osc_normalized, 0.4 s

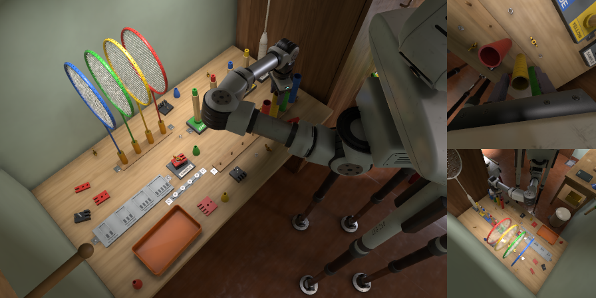R 365 -389 142, 0 0 -100, 28 -96 0, 54. Base. Camera 574 429 1092, 0 -52 -85, -100 0 0

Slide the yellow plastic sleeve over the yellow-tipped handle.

[0.002, 0.003, -0.051, 0.000, 0.000, 0.000, 0.03, 0.000, 0.000, 0.000]
